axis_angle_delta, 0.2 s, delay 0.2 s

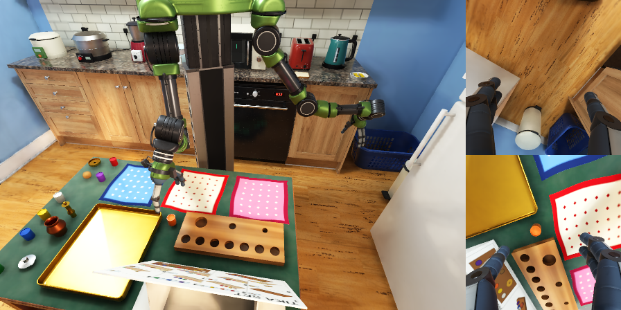R 505 -306 938, 0 0 -100, -75 66 0, 112, tips 0 -64 147, 12 65 148, -12 65 148. L 254 740 773, 0 0 -100, -100 0 0, 126, tips 0 75 145, 12 -74 147, -12 -74 147. Base. Camera 1066 -264 1534, -74 25 -63, 32 95 0

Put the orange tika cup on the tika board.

right position: 0.5 -0.4 -2.0; rotation: -0.06 0.06 1.00 1.0; gripper: 9.8; thumb: 0.0 0.5 -0.1; index: 0.0 -0.7 -0.1; middle: 0.0 -0.7 -0.1
left position: 0.0 0.0 0.0; rotation: 0.73 -0.68 -0.02 0.1
base: 0.0 0.0 0.0
